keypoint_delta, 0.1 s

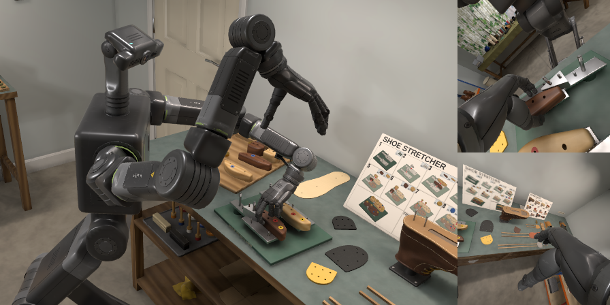R 161 444 969, 0 100 0, 100 0 5, 96, tips 15 -12 123, 21 106 124, 4 106 125, -13 107 122, -28 104 102. L 185 948 1336, -3 100 -5, 82 6 57, 52, tips 15 -13 124, 24 -79 125, 7 -80 125, -10 -42 60, -22 -40 54. Base. Camera 1022, 3 47 88, 100 -6 0

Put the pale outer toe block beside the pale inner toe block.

R500500500500500500500500500 L500492500505500502497500497t500500500i500500500m500500500r500500504l501501502 B500500500
